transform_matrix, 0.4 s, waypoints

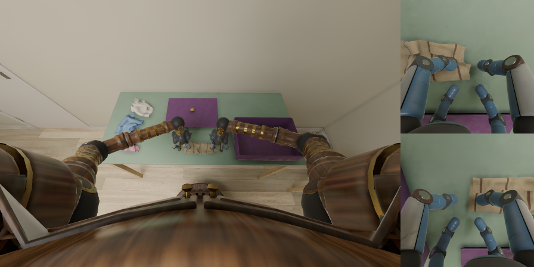R 509 -135 840, 0 0 -100, 71 70 -1, 58, tips 0 -40 177, 39 0 177, 0 37 177, -38 0 177. L 515 132 840, -1 0 -100, -71 71 1, 64, tips 0 42 178, 42 0 178, 0 -42 178, -41 0 178. Base. Head 0 62. Camera 101 0 1786, 46 0 -89, 0 -100 0
right matrix: -0.704 0.710 -0.004 0.509 0.710 0.704 -0.004 -0.135 0.000 -0.006 -1.000 0.840; gripper: 0.058; thumb: 0.000 -0.040 0.177; index: 0.039 0.000 0.177; middle: 0.000 0.037 0.177; ring: -0.038 0.000 0.177
left matrix: -0.707 -0.707 -0.009 0.515 -0.707 0.707 0.003 0.132 0.004 0.008 -1.000 0.840; gripper: 0.064; thumb: 0.000 0.042 0.178; index: 0.042 0.000 0.178; middle: 0.000 -0.042 0.178; ring: -0.041 0.000 0.178
base: 0.000 0.000 0.000
head: 0.000 1.083

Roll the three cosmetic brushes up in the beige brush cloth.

right matrix: -0.704 0.710 -0.002 0.510 0.710 0.704 -0.005 -0.135 -0.002 -0.005 -1.000 0.820; gripper: 0.067; thumb: 0.000 -0.043 0.179; index: 0.043 0.000 0.178; middle: 0.000 0.043 0.179; ring: -0.044 0.000 0.179
left matrix: -0.707 -0.707 -0.006 0.515 -0.707 0.707 0.001 0.132 0.003 0.005 -1.000 0.820; gripper: 0.068; thumb: 0.000 0.043 0.179; index: 0.044 0.000 0.178; middle: 0.000 -0.044 0.178; ring: -0.044 0.000 0.178
head: 0.002 1.083
